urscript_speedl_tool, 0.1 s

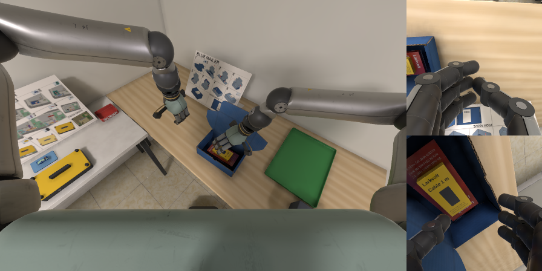R 95 556 313, -41 91 4, -81 -35 -46, 59, tips 0 -39 145, 23 37 146, 0 38 146, -23 38 146. L -111 461 407, -1 99 16, -73 -12 68, 0, tips 0 6 145, 23 -4 146, 0 -8 148, -23 -3 146. Base. Head 0 56. Camera 698, 0 83 56, 100 0 0

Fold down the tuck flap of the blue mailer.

speedl(in_tool([0.000, 0.000, -0.027, -0.30, -0.31, 0.53]), a=5) # right
rq_move(135) # right
set_thumb([0.000, 0.000, 0.000]) # right
set_index([0.000, 0.000, 0.000]) # right
set_middle([0.000, 0.000, 0.000]) # right
set_ring([0.000, 0.000, 0.000]) # right
speedl(in_tool([-0.056, -0.006, -0.041, 0.05, 0.05, 0.49]), a=5) # left
rq_move(255) # left
set_thumb([0.000, 0.000, 0.000]) # left
set_index([0.000, 0.000, 0.000]) # left
set_middle([0.000, 0.000, 0.000]) # left
set_ring([0.000, 0.000, 0.000]) # left
set_base([0.000, 0.000, 0.00])
set_head([0.00, 0.00])
